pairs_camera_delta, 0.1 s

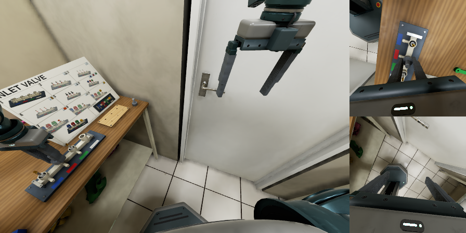R 204 -76 351, 0 69 72, 100 -4 4, 128. L -477 171 467, 0 69 72, -100 5 -5, 32. Base. Camera 514, 0 -70 -72

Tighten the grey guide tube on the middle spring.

R: position x=+0 y=+0 z=+0 | L: position x=-1 y=+1 z=-1 rotation rx=-0.1 ry=+23.7 rz=+25.1 grip=-32 | base forward=+0 left=+0 turn_left=+0.0
